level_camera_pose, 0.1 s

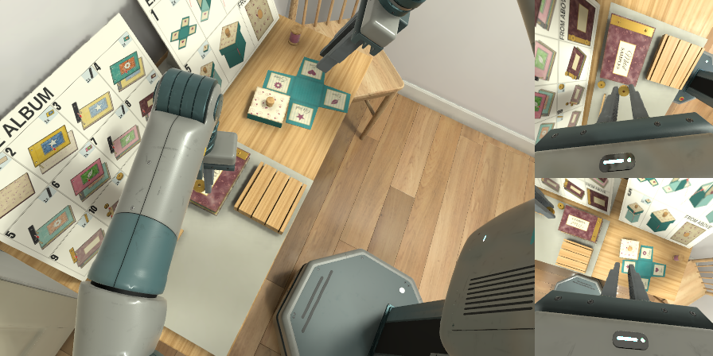R 175 466 474, -30 94 16, 27 -8 96, 20. L -52 613 264, 0 100 0, 100 0 -3, 23. Base. Camera 732, 12 90 42, 99 -13 0
R544617369470594516527492596020 L487653316500600500600500497023 B500500500

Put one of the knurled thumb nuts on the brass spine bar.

L489646328500600500599500517000
